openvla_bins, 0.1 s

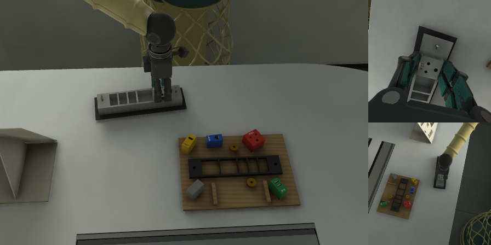R -69 -100 1228, -2 62 79, 17 78 -60, 52. Base. Camera 969, 2 -61 -79

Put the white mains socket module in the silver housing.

128 128 128 128 128 128 154 128 128 128
